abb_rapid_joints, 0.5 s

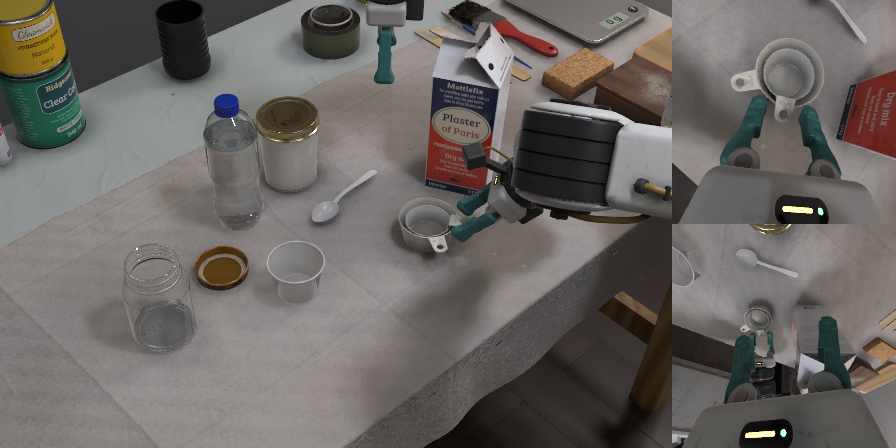R joints 7 31 0 95 0 53 -7, 501 -235 1129, 0 0 -100, 0 -100 0, 72. L joints -3 84 55 110 41 -72 124, 384 -132 946, 64 -11 -76, -17 -99 0, 36. Torso joints 820. Camera 478 739 1770, 7 -72 -70, -100 -8 -1
T_ROB_R: MoveAbsJ [7.0,31.4,-0.2,95.2,0.1,53.4,-7.3], vmax, fine, tool0;
T_ROB_R: g_MoveTo 72.0;
T_ROB_L: MoveAbsJ [-3.0,84.1,54.6,110.2,41.2,-71.9,123.6], vmax, fine, tool0;
T_ROB_L: g_MoveTo 36.4;
Set_torso [820.4];

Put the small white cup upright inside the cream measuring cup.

T_ROB_L: MoveAbsJ [-0.9,77.7,61.2,122.3,47.3,-79.3,125.7], vmax, fine, tool0;
T_ROB_L: g_MoveTo 72.0;
